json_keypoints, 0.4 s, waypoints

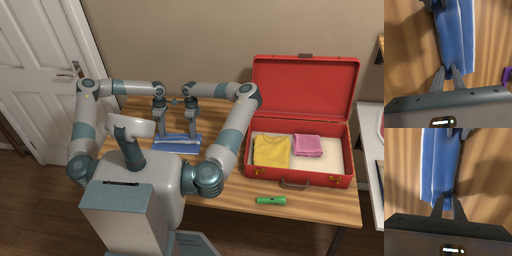R 559 -78 785, -29 0 -96, 96 -2 -29, 22. L 560 91 785, -30 1 -95, -95 2 30, 23. Base. Camera -578 -393 2050, 67 19 -72, 15 -98 -11
{"right": {"points": [594.4, -78.3, 899.9, 538.9, -77.5, 791.5, 579.4, -78.3, 779.0]}, "left": {"points": [595.5, 89.6, 899.5, 539.3, 91.3, 791.3, 580.4, 90.6, 778.5]}, "base": [0.0, 0.0, 0.000]}

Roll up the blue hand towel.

{"right": {"points": [588.4, -78.5, 899.0, 538.5, -77.6, 788.9, 567.9, -78.1, 779.8]}, "left": {"points": [589.6, 90.7, 898.1, 539.1, 91.9, 788.1, 569.5, 91.3, 778.8]}}
